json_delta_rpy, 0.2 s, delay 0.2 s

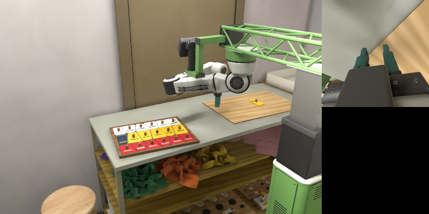R 648 -120 78, 0 0 -100, 76 -65 0, 33. Base. Camera -678 875 762, 84 -38 -39, -42 -91 -3

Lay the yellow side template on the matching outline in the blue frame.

{"arm": {"position": {"x": 4.0, "y": -47.1, "z": 0.3}, "rotation": {"roll": -0.1, "pitch": -0.3, "yaw": -8.4}}}
